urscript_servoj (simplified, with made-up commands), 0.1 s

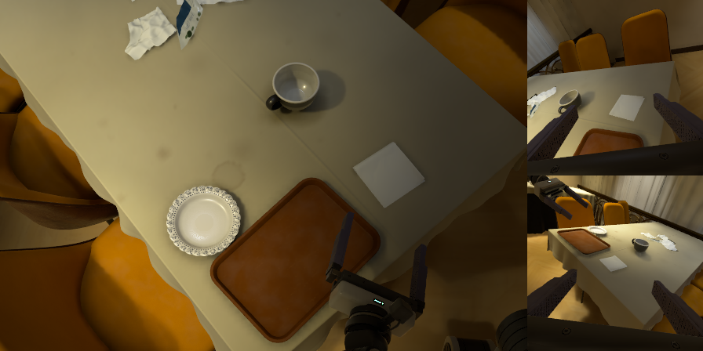R joints 29 31 -18 114 -84 75 -46, 425 -26 237, 6 93 -35, 100 -3 9, 128. L joints -43 3 86 142 106 -77 122, 245 426 223, 91 -16 -38, -27 -93 -24, 128. Torso joints 323. Camera -75 566 1235, 38 7 -92, 10 -99 -4
right: servoj([0.5020, 0.5391, -0.3141, 1.9926, -1.4730, 1.3161, -0.8046])
right: rq_move(0)
left: servoj([-0.7455, 0.0597, 1.5022, 2.4704, 1.8578, -1.3489, 2.1267])
left: rq_move(0)
set_torso([0.323])

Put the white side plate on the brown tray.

left: servoj([-0.7366, 0.1104, 1.4936, 2.3681, 1.8339, -1.3745, 1.9732])
left: rq_move(26)
